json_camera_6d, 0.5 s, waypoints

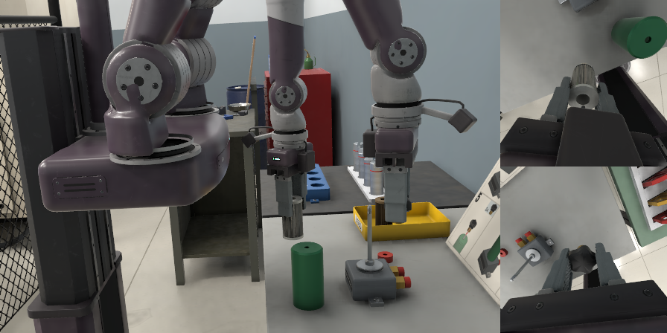R 214 60 784, 7 97 25, -35 25 -90, 37. L 84 79 1074, 5 97 25, -59 23 -77, 40. Base. Camera 496, -6 -97 -24
{"right": {"position": [0.214, 0.060, 0.784], "rotation": [0.932, 0.025, -0.361, -0.355, 0.254, -0.900], "gripper": 0.037}, "left": {"position": [0.084, 0.079, 1.074], "rotation": [0.802, 0.106, -0.587, -0.595, 0.229, -0.771], "gripper": 0.040}, "base": [0.000, 0.000, 0.000]}

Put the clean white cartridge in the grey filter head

{"right": {"position": [0.214, 0.060, 0.784], "rotation": [0.932, 0.025, -0.361, -0.355, 0.255, -0.899], "gripper": 0.026}, "left": {"position": [0.134, 0.011, 1.026], "rotation": [0.807, 0.101, -0.582, -0.588, 0.232, -0.775], "gripper": 0.031}, "base": [0.000, 0.000, 0.000]}
